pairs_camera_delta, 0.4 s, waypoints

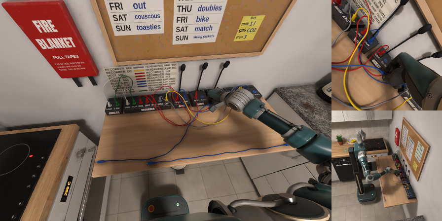R 257 -40 695, 9 42 90, -36 -83 42, 0, tips 14 36 125, 16 58 125, 7 44 67, -10 41 59, -21 40 54. Base. Head -7 52. Camera 1527, 0 -62 -78

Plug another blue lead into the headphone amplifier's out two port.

position x=-6 y=-38 z=+40 rotation rx=+2.3 ry=-1.8 rz=-1.5 thumb thumb_x=+1 thumb_y=+9 thumb_z=-2 index index_x=+1 index_y=-9 index_z=-2 middle middle_x=+0 middle_y=+0 middle_z=-1 ring ring_x=+0 ring_y=+1 ring_z=-1 little little_x=-1 little_y=+1 little_z=+0 | base forward=+0 left=+0 turn_left=+0.0
